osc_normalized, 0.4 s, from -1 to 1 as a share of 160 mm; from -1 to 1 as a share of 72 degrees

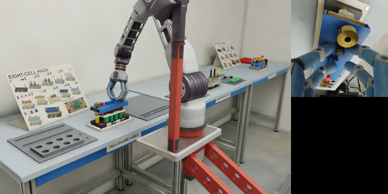R 695 20 989, -12 33 -94, -94 -34 0, 24, tips 18 -18 146, 18 21 146, -18 16 146, -18 -12 144. Base. Camera -374 989 1430, 64 -72 -29, -74 -67 1

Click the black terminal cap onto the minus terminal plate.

[-0.061, 0.002, 0.381, 0.000, 0.000, 0.000, 0.73, 0.001, 0.020, -0.006, 0.000, -0.044, -0.010, 0.000, -0.039, -0.012, 0.000, 0.077, -0.022, 0.000, 0.000, 0.000]
